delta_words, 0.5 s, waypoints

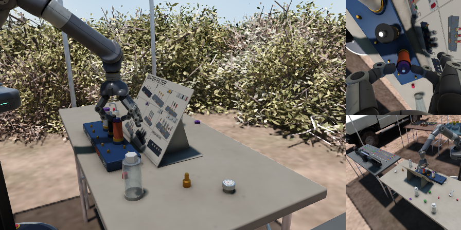R -243 375 1091, 0 100 0, 100 0 -4, 34, tips 0 -29 157, 30 95 177, 0 28 159, -30 96 176. Base. Camera 518, -1 31 95, 100 2 0

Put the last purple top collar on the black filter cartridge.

R up 15 open 7t500496501i500528481m500503501r500528481 B500500500
